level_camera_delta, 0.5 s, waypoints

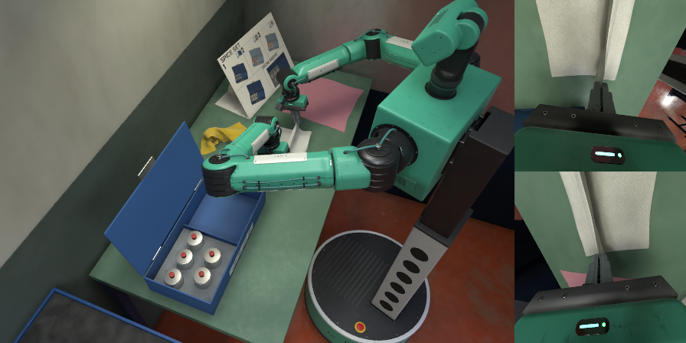R 158 1200 1221, 24 97 -9, -90 25 35, 2. L 72 1202 972, 23 97 -9, 90 -25 -36, 2. Base. Camera 2135, -1 78 62, 100 1 0

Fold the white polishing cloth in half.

R466529514494500486498 L467529513494500485498 B500500500
